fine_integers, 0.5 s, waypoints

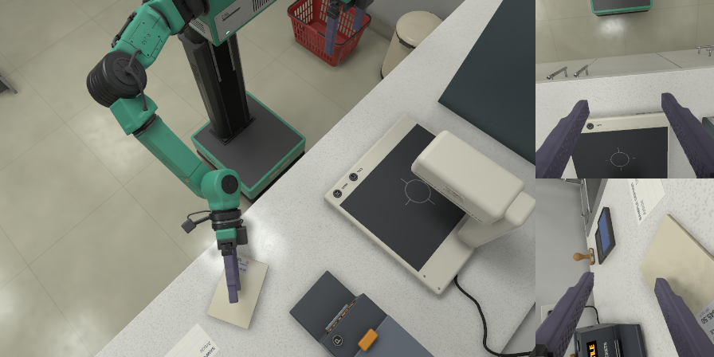R 612 -527 981, 71 -57 -41, -32 25 -91, 67. L 438 -5 1194, 0 0 -100, 0 100 0, 80. Camera 751 -511 1777, -31 25 -92, 71 70 -5
61237,-52676,98094,-10021,20771,-13499,6700,43774,-496,119408,15,-31396,-22,8000

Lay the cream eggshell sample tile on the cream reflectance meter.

60916,-53213,95839,-9968,20761,-13420,6700,43769,-451,119406,15,-31402,-8,8000
